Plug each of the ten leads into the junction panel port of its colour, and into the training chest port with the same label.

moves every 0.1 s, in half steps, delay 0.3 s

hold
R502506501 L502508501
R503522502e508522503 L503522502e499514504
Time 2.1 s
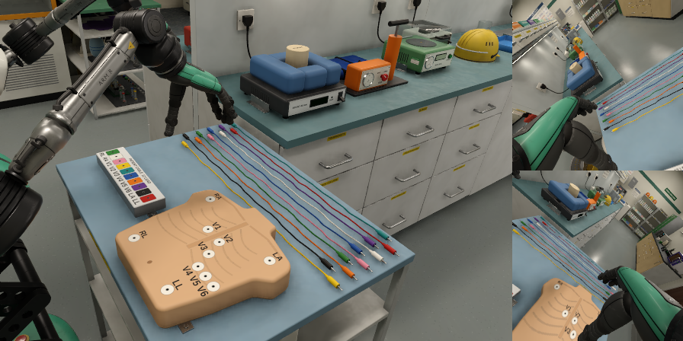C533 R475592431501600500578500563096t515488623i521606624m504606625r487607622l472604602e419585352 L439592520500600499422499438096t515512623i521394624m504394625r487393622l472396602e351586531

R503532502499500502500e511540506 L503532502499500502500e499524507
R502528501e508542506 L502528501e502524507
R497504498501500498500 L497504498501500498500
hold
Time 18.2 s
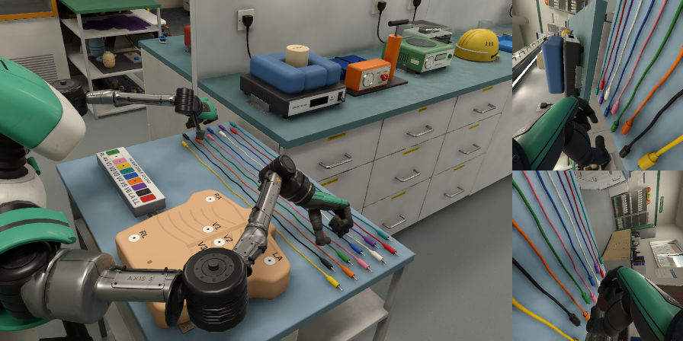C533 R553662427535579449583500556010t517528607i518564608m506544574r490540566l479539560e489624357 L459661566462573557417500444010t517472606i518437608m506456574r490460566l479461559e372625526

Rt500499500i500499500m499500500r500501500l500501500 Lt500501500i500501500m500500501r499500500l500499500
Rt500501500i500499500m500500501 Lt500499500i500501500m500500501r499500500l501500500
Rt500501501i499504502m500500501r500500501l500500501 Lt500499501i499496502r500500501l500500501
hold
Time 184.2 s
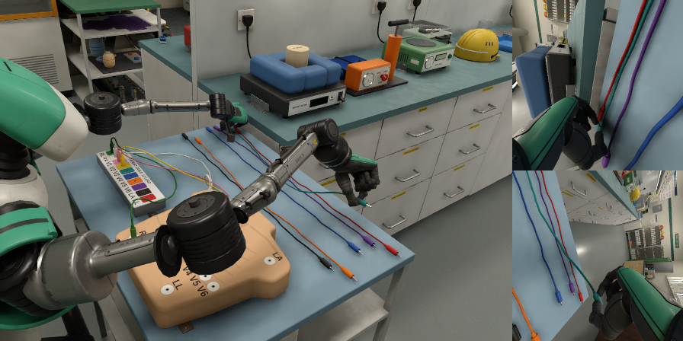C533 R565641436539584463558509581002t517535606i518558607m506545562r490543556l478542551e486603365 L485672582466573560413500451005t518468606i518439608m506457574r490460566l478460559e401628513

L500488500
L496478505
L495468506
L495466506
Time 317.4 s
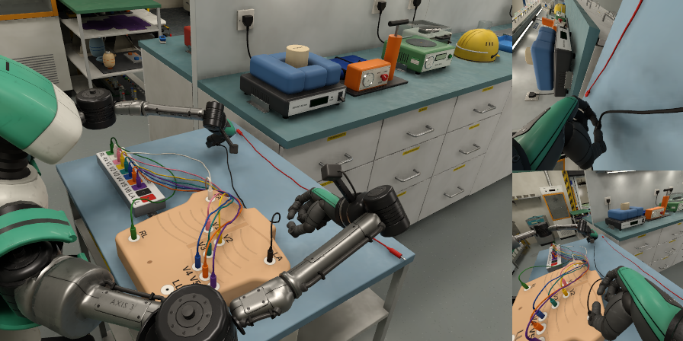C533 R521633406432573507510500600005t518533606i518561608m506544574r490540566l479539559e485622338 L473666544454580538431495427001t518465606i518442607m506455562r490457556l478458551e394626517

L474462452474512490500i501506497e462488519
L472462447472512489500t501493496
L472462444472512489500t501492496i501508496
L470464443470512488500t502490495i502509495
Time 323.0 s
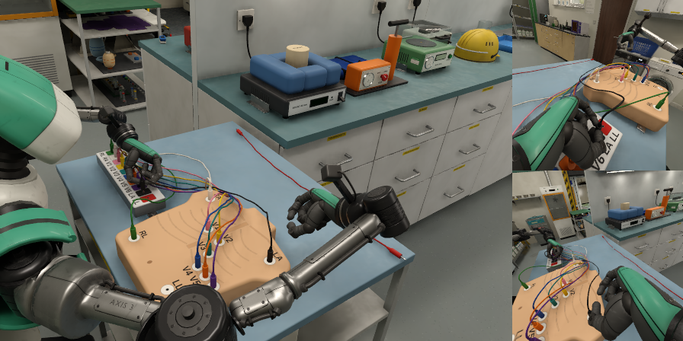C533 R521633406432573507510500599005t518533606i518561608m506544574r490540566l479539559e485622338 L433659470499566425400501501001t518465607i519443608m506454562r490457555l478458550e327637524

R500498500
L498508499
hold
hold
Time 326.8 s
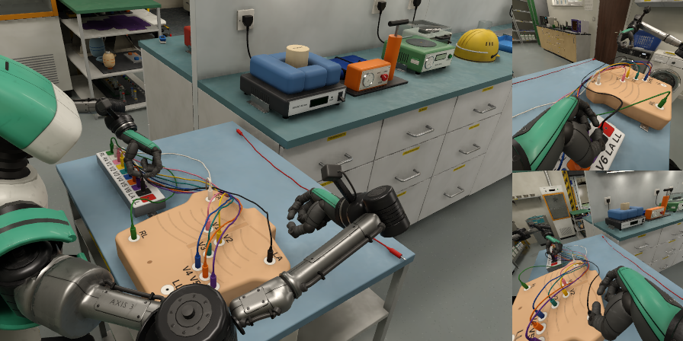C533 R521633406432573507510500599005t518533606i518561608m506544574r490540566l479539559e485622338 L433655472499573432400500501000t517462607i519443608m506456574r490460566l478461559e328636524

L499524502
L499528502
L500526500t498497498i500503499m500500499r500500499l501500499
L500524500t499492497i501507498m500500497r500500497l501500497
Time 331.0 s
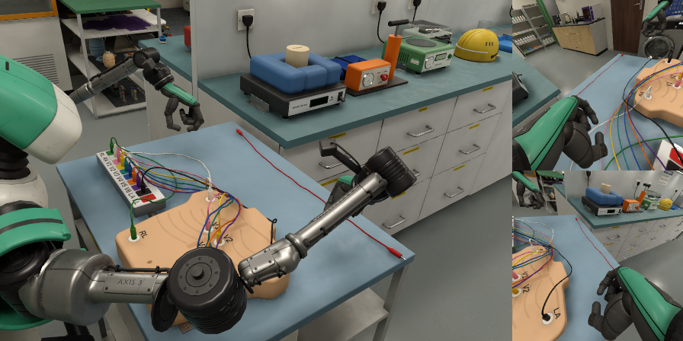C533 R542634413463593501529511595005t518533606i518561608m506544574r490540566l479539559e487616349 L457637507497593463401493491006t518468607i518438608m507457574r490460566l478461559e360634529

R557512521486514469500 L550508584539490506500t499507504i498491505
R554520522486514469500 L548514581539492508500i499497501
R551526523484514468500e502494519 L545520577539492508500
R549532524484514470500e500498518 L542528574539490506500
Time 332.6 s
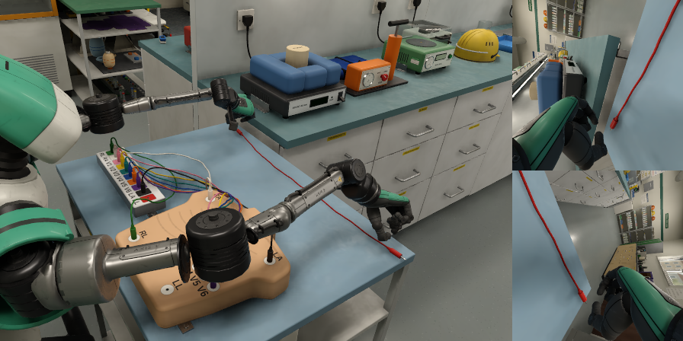C533 R587661429539581457572502569005t518533606i518561608m506544574r490540566l479539559e489618375 L491661573472576558409498458006t517468607i518438607m507457574r490460566l478461560e401628513

R498500499
hold
Le496492505
Re499494502 Le496482505
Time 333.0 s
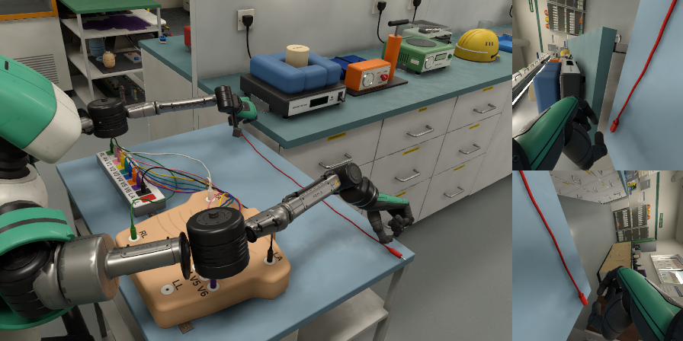C533 R588662430542579454574500568005t518533606i518561608m506544574r490540566l479539559e489620378 L492663575471573561409499458006t517468607i518438607m507457574r490460566l478461560e405629509

Le497480501
Le497478496
Le500478496
Le500480496
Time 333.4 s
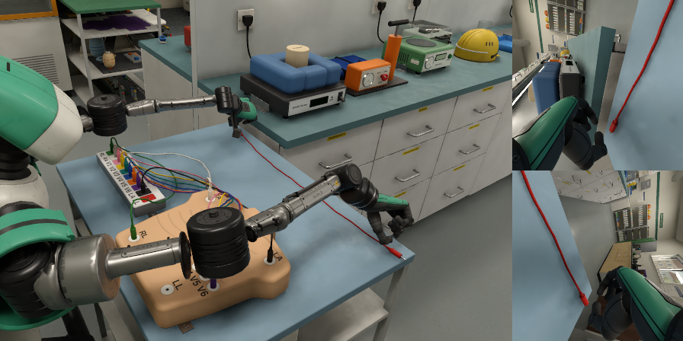C533 R588662430542579455574500568005t518533606i518561608m506544574r490540566l479539559e489619378 L493663575471573562409500458006t517468607i518438607m507457574r490460566l478461560e404626510

hold
hold
hold
R504518495500506500500 L499520502501498498500
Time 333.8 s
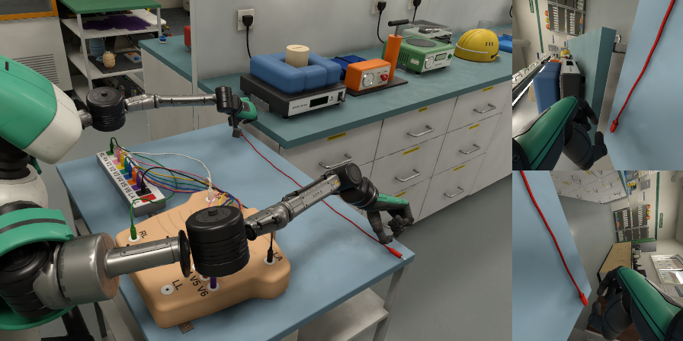C533 R588663430542579455574500568005t518533606i518561608m506544574r490540566l479539559e489619378 L493664575471573562409500458006t517468607i518438607m507457574r490460566l478461560e404623509

R508538493500510500500 L500540504501494498500
R509542495 L500544504
R507530495500504500500 L500532504500498500500
R504524491 L497522505500498500500
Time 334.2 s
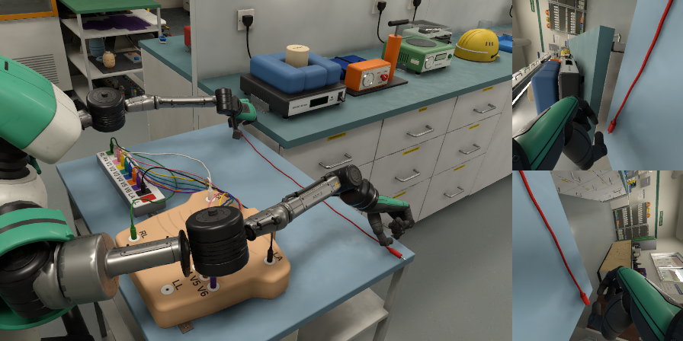C533 R589667429540579453576500565005t518533606i518561608m506544574r490540566l479539559e488621380 L492668576470573561410500456006t517468607i518438607m507457574r490460566l478461560e405625508

R503518493 L496520505
R502512496 L496512503
Ri500501500
Li500500501
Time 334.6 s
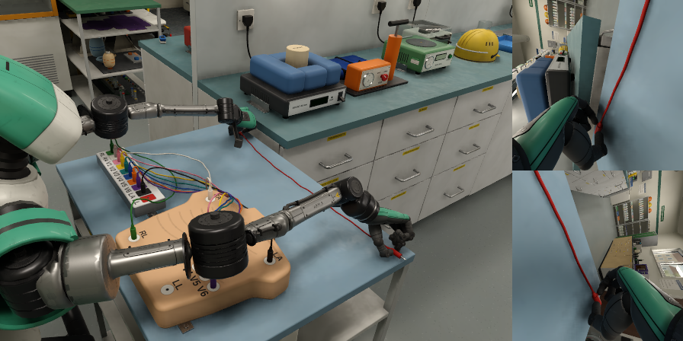C533 R590672428539579452577500563005t518533606i518561608m506544574r490540566l479539559e489624381 L492673577469573561411500455006t517468607i518438607m507457574r490460566l478461560e406628507

Rt500502501i500498501 Lt501498501i500502501
Rt500504501i500496501 Lt501496501i501504501
Li501505500
Ri500495500 Li501505500
Rt501500499i501498499 Lt501500499i500502499
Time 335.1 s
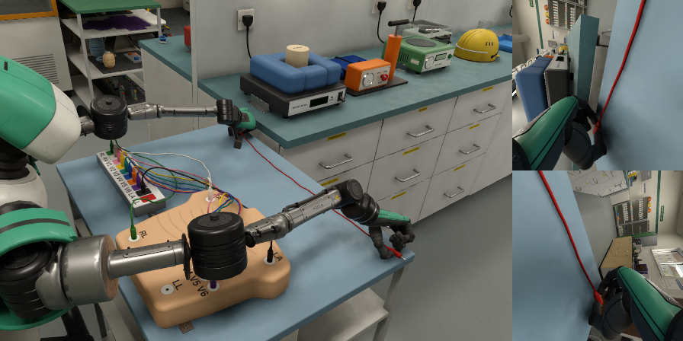C533 R590672428539579452577500563004t517534606i518561607m506544574r490540566l479539559e488624381 L492674577469573561411501455004t517466606i518439608m507457574r490460566l478461560e406628507

Rt501505496i501494496m500500498r500500498l500501498 Lt501495496i501506496m500500498r500500498l500499498
Rt502510494i502490494m500500497r500500497l501500497 Lt502490494i502510494m500500497r500500497l501500497
Rt502511494i502489494m500500497r500500497l501500497 L499506502t502489494i502511494m500500497r500500497l501499497
Rt502512494m500500497r500500497l501500498 Lt502488494i502512494m500500497r500500497l501499497e501492498
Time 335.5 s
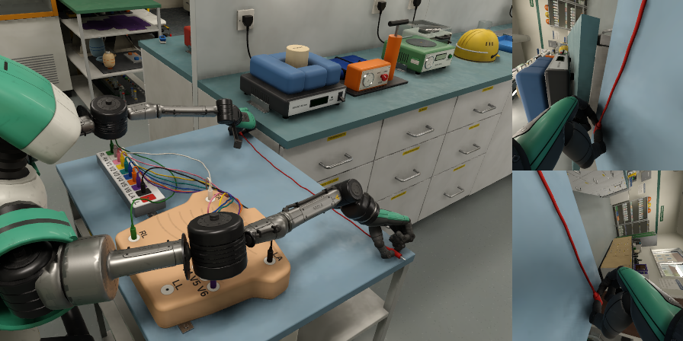C533 R590672428539579452577500563001t517535606i518559607m506544574r490540566l479539559e488624381 L492674577470573561411501455001t517465606i518441608m507457574r490460566l478461560e406628507

Ri502488494m500500497r500500497l500500498 Lm500500497r500500497
Rm500500497r500500497l500500498 Lm500500497r500500497l500500498
Rm500500497r500500497l500500498 Lm500500497r500500497l500500498
hold
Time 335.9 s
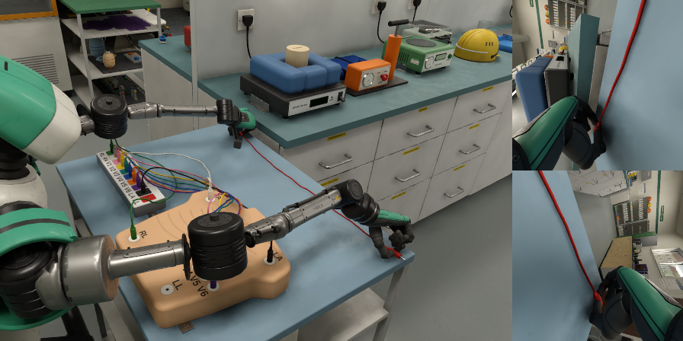C533 R590672428539579452577500563001t517536606i518559607m506544570r490540562l479539556e489624381 L492674577470573561411501455000t517464606i518442607m507457570r490460562l479460556e406628507

R499500502m500500497r500501497l500501498 L500502500m500500497r500499497l500499498
R496482505 L501482494497500501500
R489458508501498503500m500500497 L502458487
R480438504503498504500t501509495i502492496m500501498r499501499l500501499 L498438481496502498500t501492496i502508496m500499498r499499499l500499498
R474434499505498504500t501505497i501495498m500501498 L491434473494502499500t500495498i501505498
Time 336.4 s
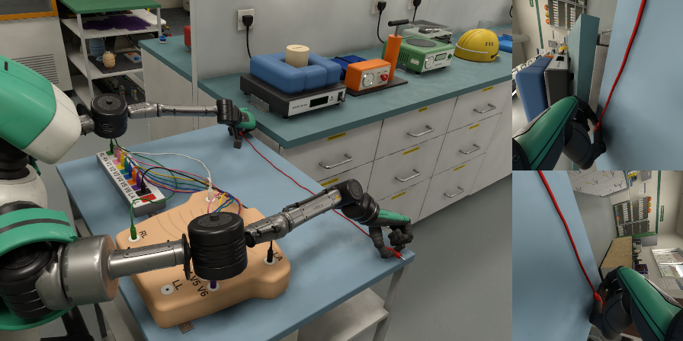C533 R590672428539579452577500563001t517535606i518558607m507544566r490540558l479540553e489624381 L492674577469573561411501455000t517464606i518442607m507456566r491460558l479459553e406627507

R465436490505500504500r500501499l500501499e499458455 L483434463494502499500t500495497r499499499
R458436482504500506500r500502499e497456443 L473436454492502498500m500499499r500498499
R450436474505498507500t500506497i501495497e496460434 L464432447490502497500t501494497i501506497
R445434471505498507500t500507496i501493496 L459430442490502497500t501493496i501507496
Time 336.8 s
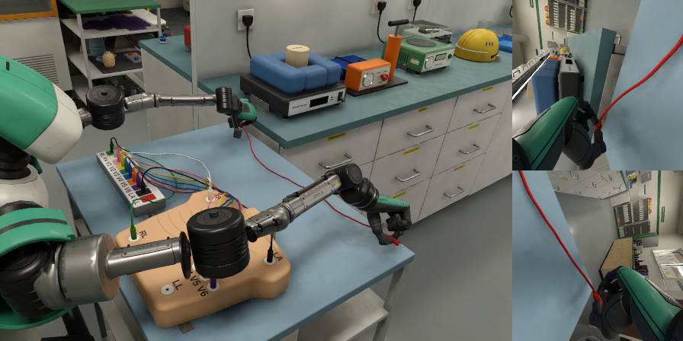C533 R586660429538581455577501564001t518535606i519558608m507545563r490542556l478541551e489616374 L491661572470576558410499456001t517465606i519442608m507456563r490458556l478458551e401619511

R444432469505498509500t500509496i501492496 L458430440489502499500t501492496i501508496
R443436466506498510500t501510495i502491495 L456434439489502499500t501490495i502509495
R441442465506498510500t501511494i502490494 L454440438487502498500t501489494i502510494
R436446462507498512500t502512493i503488493 L451444436486502497500t501488493i502512493e453468510
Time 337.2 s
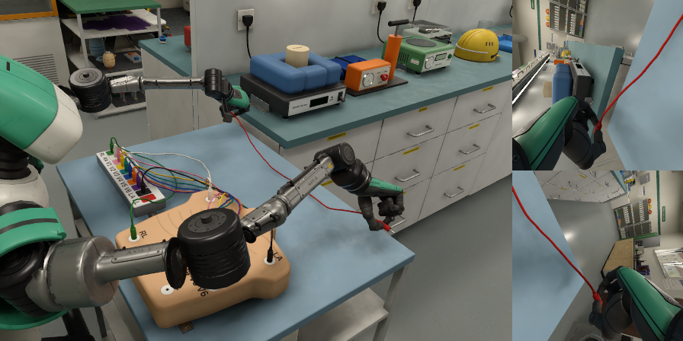C533 R575646424535584458576501565001t517535606i518558608m507545562r490543556l478542551e487609360 L484647560473580554409498458001t517465606i518442608m507455562r490457556l478458550e389610517

R433450459509496513500 L445448435486502497500t502488493
R431456455509496513500t502513493i500488492e478494436 L439454433483502498500t502487493i503513493
R427464454509496513500i494490493e476500435 L437464432481504498500
R425470453510496516500e475506437 L437470432479504497500
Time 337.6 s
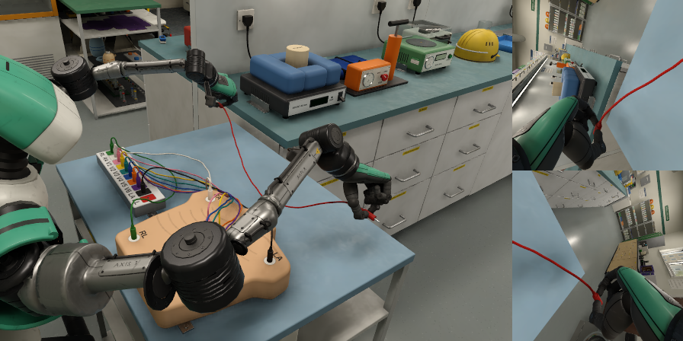C533 R564635417530588463575503567000t517536606i522558608m507545562r490543556l478542551e485606349 L476635548476584549409497459001t517465606i518442608m507455562r490457556l478458550e381605520

R423474452512496517500 L436474431478504496500
R422480449512496517500t505511495i494489493 L434480430477504498500
R422482449513496520500 L431484431477506498500e447502508
R422484449513496520500 L431486431477506498500e446504507
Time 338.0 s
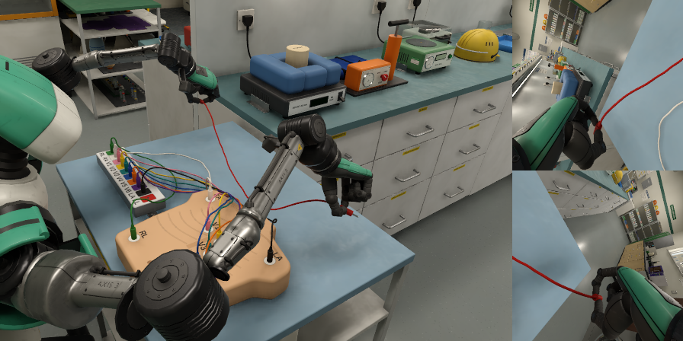C533 R548627407523593470572504569000t515538605i527555607m507545562r490543556l478542551e480606335 L463627533479590539407495463001t517465606i518442608m507455562r490457556l478458550e369602522

R420488450513494520500 L435488428475506497500e451506505
R417492451516494521500 L440490427471506495500
R416500453517494524500 L449496426468506493500
R419504456518492527500 L460500427467508495500
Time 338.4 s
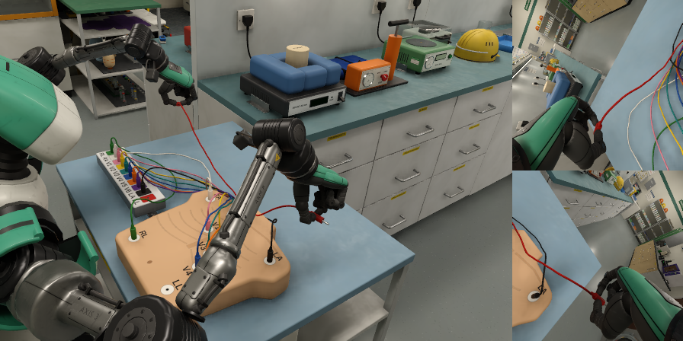C533 R531624397512597480569506572000t517537606i519558608m507545562r490543556l478542551e474612322 L449624518484595525406492468001t517465606i518442608m507455562r490457556l478458550e357603524

R424510463517492528500 L471506432465508494500
R430516470520492527500 L482512436465508494500
R435522478520492527500 L495516442465508494500
R440528482520492527500 L504520446465508494500
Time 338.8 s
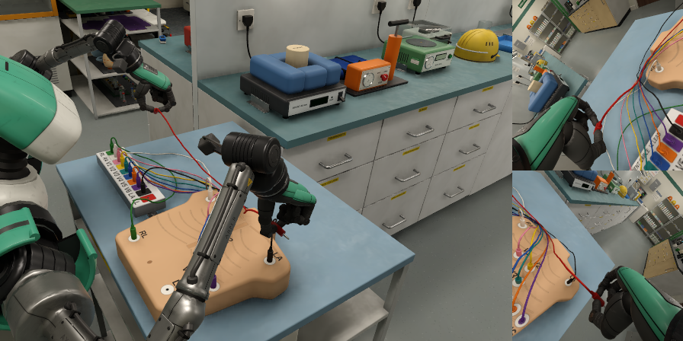C533 R510623386495600494563507577000t518536606i519557608m507545562r490543556l478542551e464624309 L437623499490599502404491475001t517465606i518442608m507455562r490457556l478458550e347608526

R446532487520492527500 L511522450466508492500
R449532491520492527500 L516524452466508492500e489518504
R449532491518492527500 L518524453466508492500
R449532491519492525500 L518524453466508492500
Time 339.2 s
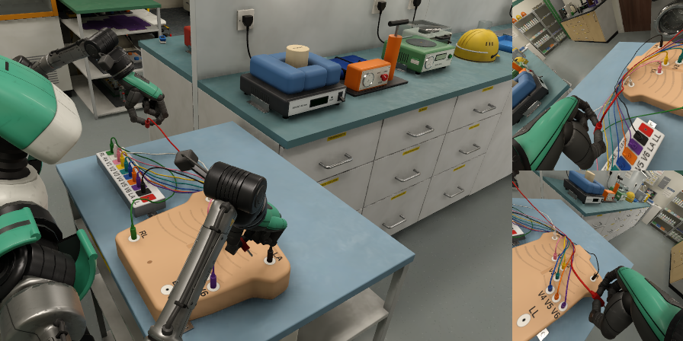C533 R496629382476597508557507582000t518536606i519557608m507545562r490543556l478542551e456633303 L436626486494597478402490483001t517465606i518442608m507455562r490457556l478458550e344612527

R451534492521492526500 L516526454466508492500
R452534494519492525500 L509526453469508491500
R453530500519492525500 L493522454469508491500
R454528502517494524500t502509495i501491494 L477524456470508492500t501488494i502511493
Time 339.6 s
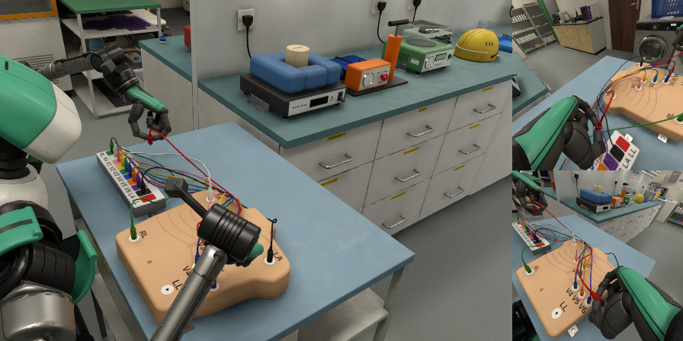C533 R486635381460590518552506585000t518536606i519557608m507545562r490543556l478542551e449640300 L440631476497590457401492490001t517465606i518442608m507455562r490457556l478458550e344615527

R458528509515494520500t502507496i501493495 L469542467474506494500t501487493i502512492
R462528515512496517500t501505498i501495497 L472560480478506496500t501491496i502508495
R467526517510496512500 L486568493484504497500t501493496i502507496
R471522515507498508500t500506497 L499570502490502497500t501494497i501506497
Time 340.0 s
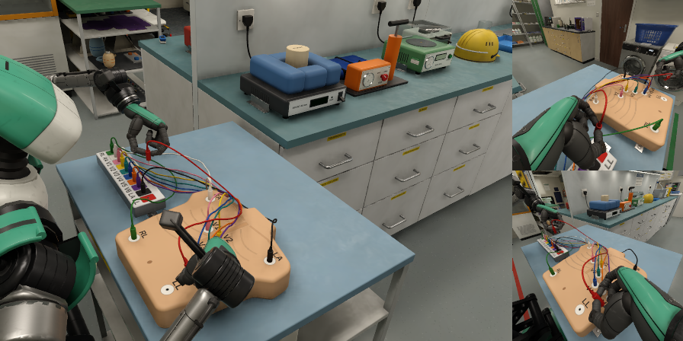C533 R475641381443578527546502589000t519536606i518557608m507545562r490543556l478542551e438647297 L439636465499578438400497497001t517465606i518442608m507455562r490457556l478458550e340621527

R473520514504498506500 L506560505494502499500
R473518514 L508548506496502500500t501492496i501508496
R482510509502500501500 L506526505t501491495i502509495
Lt501492496i501508496
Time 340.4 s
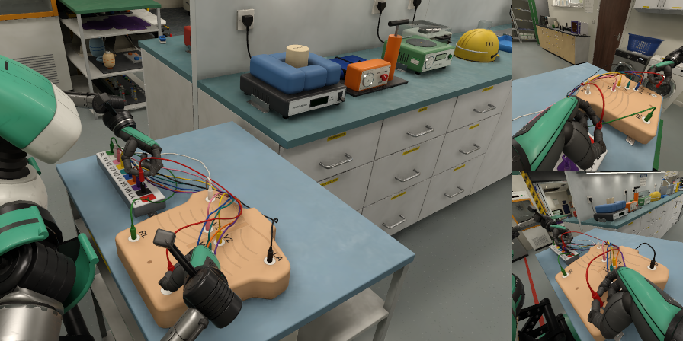C533 R467647384435570531544500590001t520535607i518557608m507545562r490543556l478542551e432651297 L436649462500570428400500500001t517465606i519442608m507455562r490457556l478458550e332627526

Lt501494497i501506497
L500500500
hold
hold
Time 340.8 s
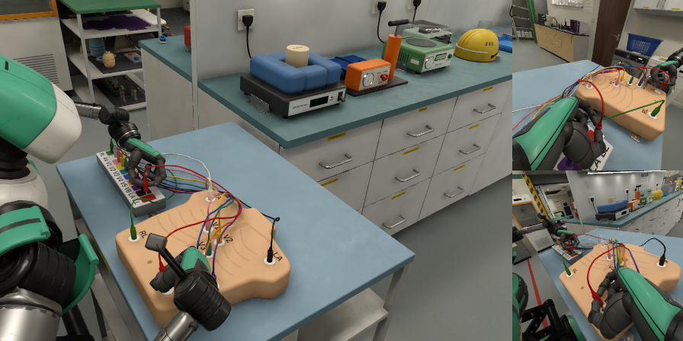C533 R463649386434568532543500590001t520535607i518557608m507545562r490543556l478542551e429652296 L437656463499568427400500501001t517465606i519443608m507455562r490457555l478458550e333629526

hold
R498500499502498501500 L500500500
R498502499506498501500
R500502500508498502500 L501502503498500499500
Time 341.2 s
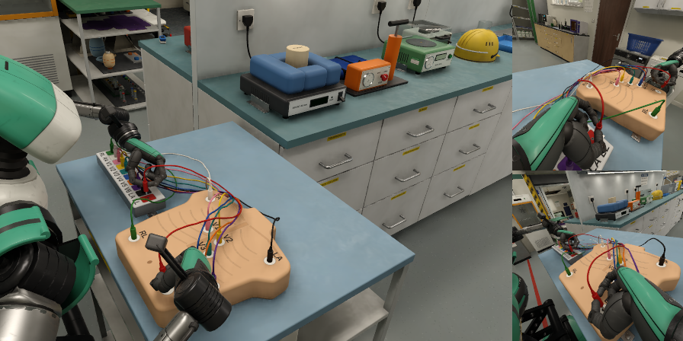C533 R463649386434568532543500590001t520535607i518557608m507545562r490543556l478542551e429652296 L437656463499568427400500501001t518465606i520443608m507455562r490457555l478458550e333629526

R500502500510496503500
R500502500510496503500t499506497 L501502503
R499502502508498502500
R499502502508498502500 L499502502
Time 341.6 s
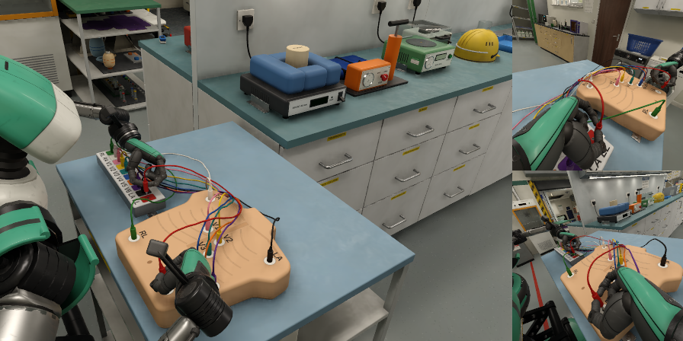C533 R463650386432565534541495591001t520535607i518557608m507545562r490543556l478542551e428653296 L437656464499568427400500501001t518465606i520443608m507455562r490457555l478458550e333629526

R498502499508496502500 L499502502
R498502499508496502500 L501502503498500499500
R500502500508498502500 L502502501
R500506500506498501500 L500506500
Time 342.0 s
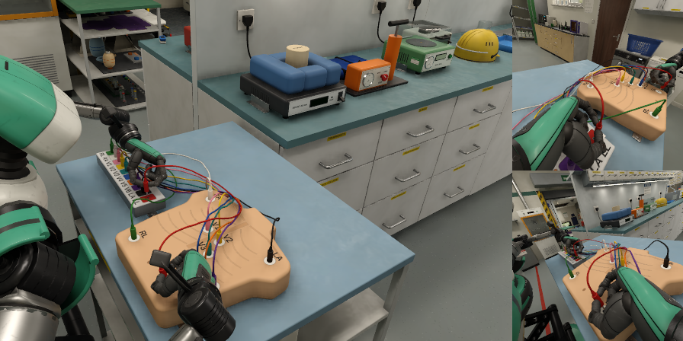C533 R463650386431563536540491591001t519535607i518557608m507545562r490543556l478542551e427654297 L437656464499568427400500501001t518465606i520443608m507455562r490457555l478458550e333629526

R500508500504498502500 L500508500
hold
hold
Lt501492496i501508496
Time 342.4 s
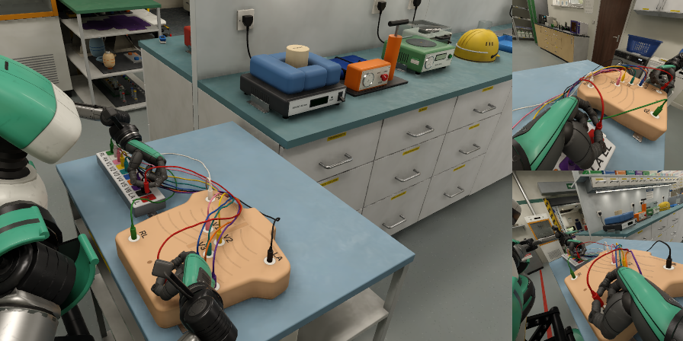C533 R462651386430560538538487592001t519535607i518557608m507545562r490543556l478542551e427655297 L437657464500567426400501501001t518465606i520443608m507455562r490457556l478458550e333630526

Lt501491495i501509495l500500501
Lt501489494i501511494
R497500501499500502500 Lt501487493i501512493
R497500501496502503500 L497502501499500502500t501491496i500508495
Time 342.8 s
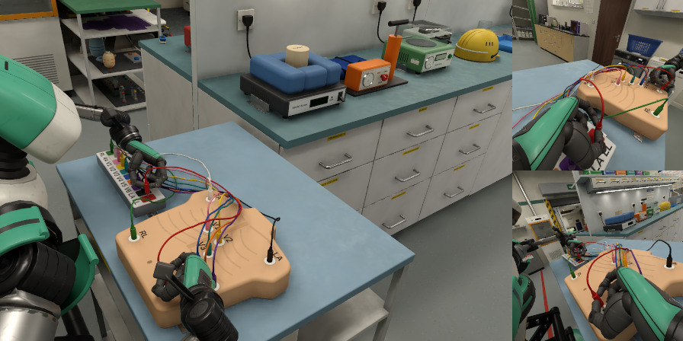C533 R463652386429560538538486592001t519535607i518557608m507545562r490543556l478542551e426655297 L437658464499567426400501501001t518465606i520443608m507455562r490457556l478458550e333630526

R497500501496502503500 Lt501493497i500506496
R497502501496502503500 L500500500
Li501507496
R500502500t499506497i501494497 Lt501491495i502508495
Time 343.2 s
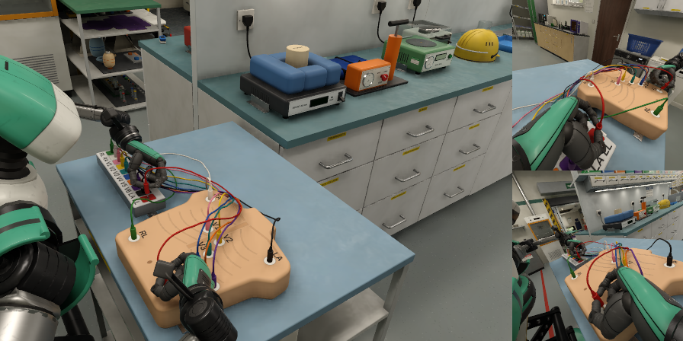C533 R462652387429559538539488591001t519535607i518557608m507545562r490543556l478542551e426654297 L437658464499567426400500501001t517465607i519443608m507455562r490456556l478458551e332630526

R500502500 Lt501493497i502507497
R502504501 Li501507497
hold
R501502498
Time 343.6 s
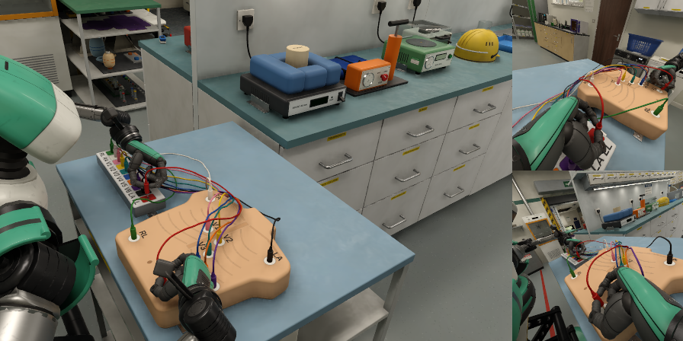C533 R462652387428559537539490591001t518535607i518558608m507545562r490543556l478542551e426654297 L437658464499567426400500501001t517465606i519443608m507455562r490456556l478458551e333630526

R501502498 L500502500
L500504500
R502502501497500496500t499507496i501493496 L500504500
R503500499496498494500t500509495i502492495 L500504500t501492496i502507496
